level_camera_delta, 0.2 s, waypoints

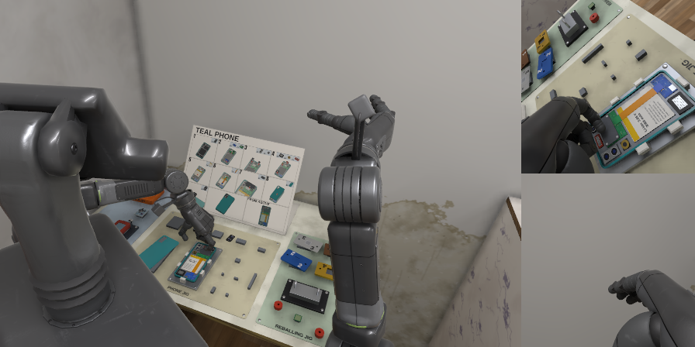R 157 223 566, -32 0 95, 94 -10 32, 96, tips 15 -12 123, 21 106 124, 4 106 125, -13 107 122, -28 104 102. L -163 780 793, -16 98 7, -92 -17 36, 38, tips 15 -10 114, 15 -83 115, 6 -43 74, -10 -40 66, -22 -39 60. Base. Camera 814, 3 54 84, 100 -5 0

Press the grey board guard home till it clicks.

R500500500t500500500i500500500r500500500 L501508500500500500501t500501500i500499500m500500500r500500500l500500500 B500500500
